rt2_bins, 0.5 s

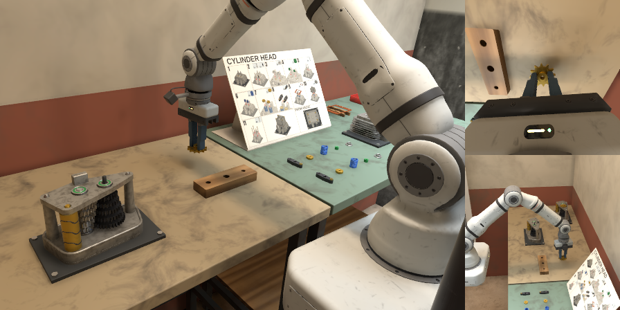R 656 71 71, 0 0 -100, 98 21 0, 21. Base. Camera -183 575 496, 73 -54 -42, -58 -81 6

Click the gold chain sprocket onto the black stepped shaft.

0 83 206 155 127 129 120 229 128 128 128
